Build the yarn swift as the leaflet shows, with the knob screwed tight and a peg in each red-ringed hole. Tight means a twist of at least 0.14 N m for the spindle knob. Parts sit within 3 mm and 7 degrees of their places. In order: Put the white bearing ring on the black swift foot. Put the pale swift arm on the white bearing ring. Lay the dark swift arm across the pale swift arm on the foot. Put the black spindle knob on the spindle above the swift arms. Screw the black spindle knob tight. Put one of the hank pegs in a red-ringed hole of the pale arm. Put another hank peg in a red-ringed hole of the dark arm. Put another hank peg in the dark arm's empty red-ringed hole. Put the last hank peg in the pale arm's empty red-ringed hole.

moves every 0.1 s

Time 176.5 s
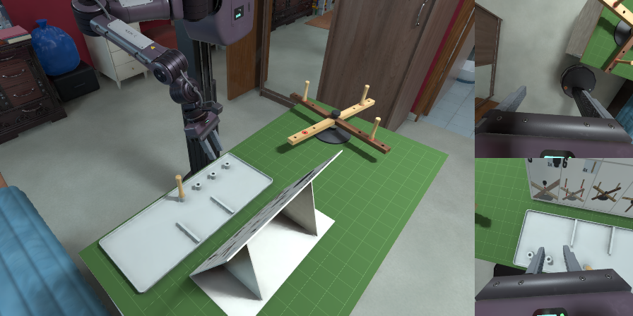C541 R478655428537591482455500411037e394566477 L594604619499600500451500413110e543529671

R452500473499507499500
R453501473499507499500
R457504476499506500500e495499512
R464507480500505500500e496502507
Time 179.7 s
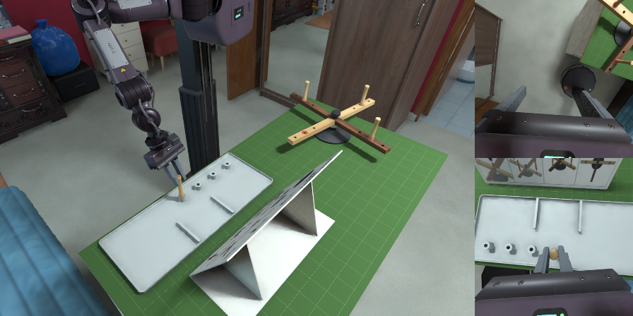C541 R452668413535591477445500417017e391566482 L594604619499600500451500413110e543529671

hold
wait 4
R499497501
R499493501
R500488501
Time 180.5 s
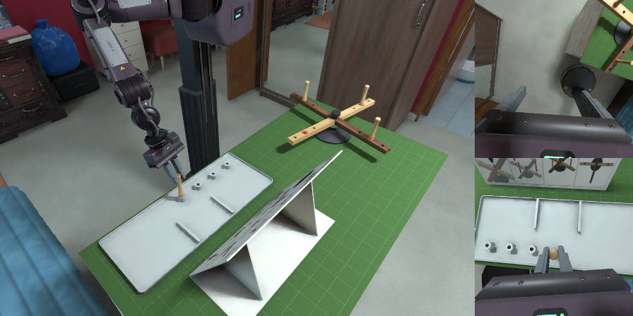C541 R452666413535591477445500417017e391566483 L594604619499600500451500413110e543529671

R500482501
R499480501e497497507
R499483501
R500488501
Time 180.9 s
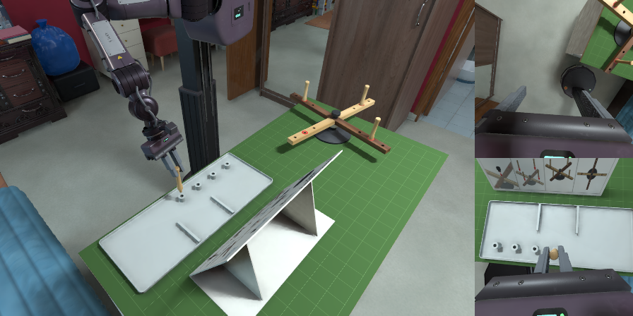C541 R452659413535591477445500417017e390564486 L594604619500600500451500413110e543529671

hold
hold
hold
hold
R508498504
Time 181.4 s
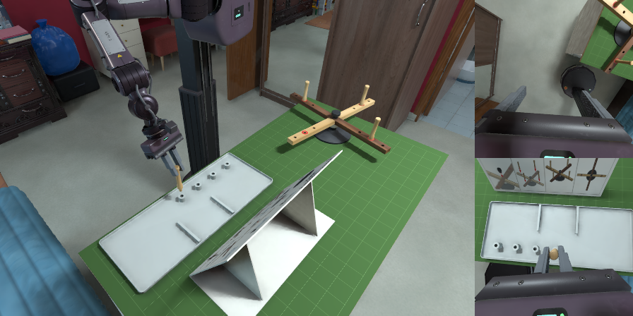C541 R452658413535591477445500417017e390564486 L594604619499600500451500413110e543529671

R518496508
R529495512500499500500
R538494516500498500500
R545493518500498500500e506507485
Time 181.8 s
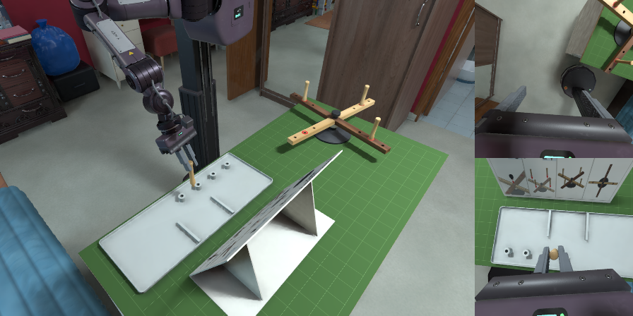C541 R465657418535591477446500416017e391564482 L594604619499600500451500413110e543529671

R548493519500498500500
R548493520500498500500
R548492520500498500500
R548492521500498500500
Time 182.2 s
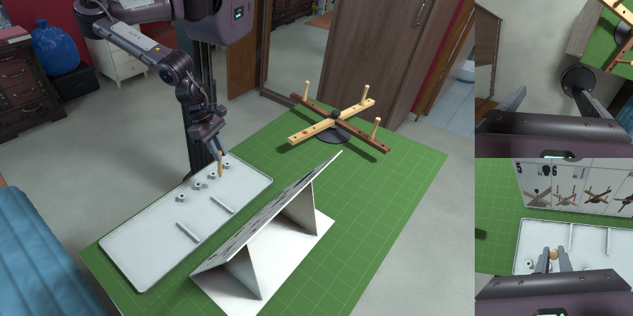C541 R486654426536591478448500414017e398567472 L594604619499600500451500413110e543529671

R547493521500498500500
R546493523500498500500
R546493526500498500500
R544493527500498500500
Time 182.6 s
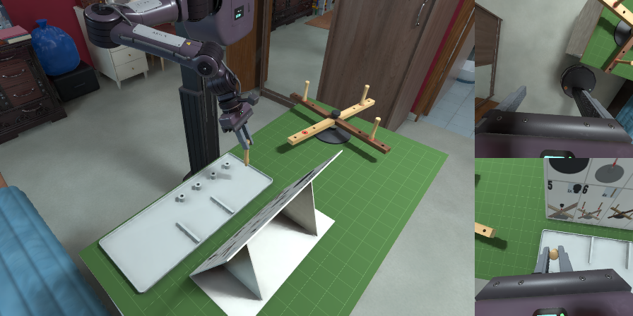C541 R508651436536591479451500413017e411567457 L594604619499600500451500413110e543529671

R543493529500498500500
R543493529500498500500
R543493530499498500500
R542494532500498500500e558497478
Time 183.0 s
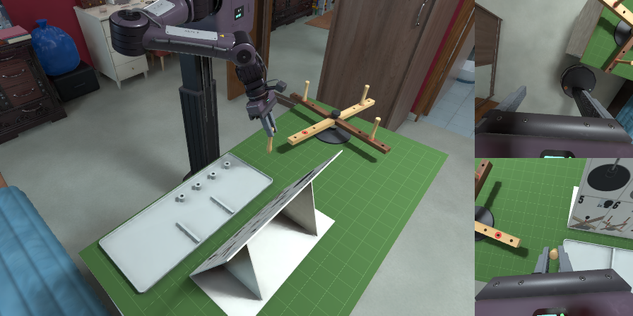C541 R527648449536591480453499412017e432567444 L594604619499600500451500413110e543529671

R540494534500498500500e560495483
R538493535500497499500e560495489
R536494538500497499500e559496494 Le501500499
R535493538500497499500e558495499
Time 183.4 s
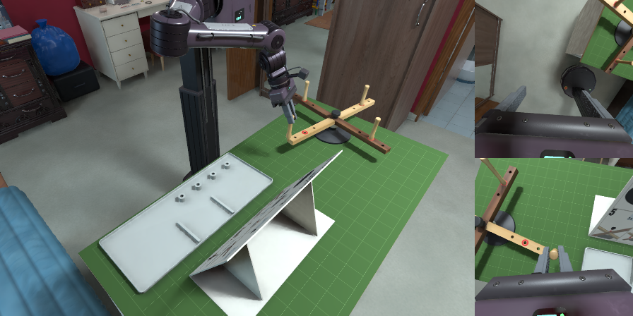C541 R545646465537591481457499410017e458565439 L595604619499600500451500413110e542530671

R535495537500497499500
R531498532500498499500
R524500527501498499500
R515505518
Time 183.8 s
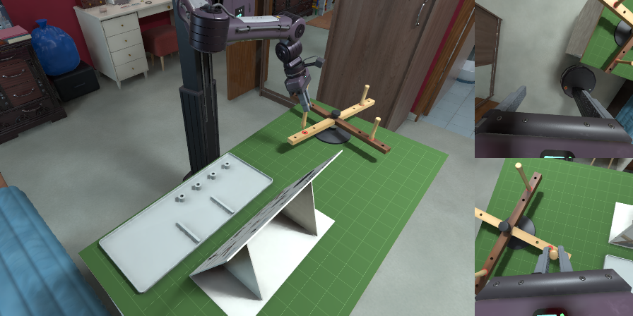C541 R558645478539590482460500408017e479564442 L595604619499600500451500413110e543529671

R507508509500499499500
R501508502
R499507500
hold
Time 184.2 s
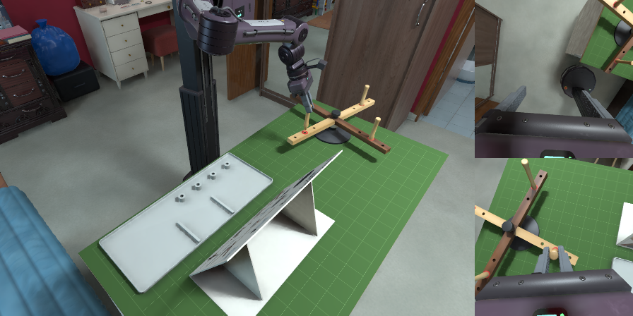C541 R561648482540590483461500408017e483566443 L594604619499600500451500413110e542529671

hold
hold
hold
hold
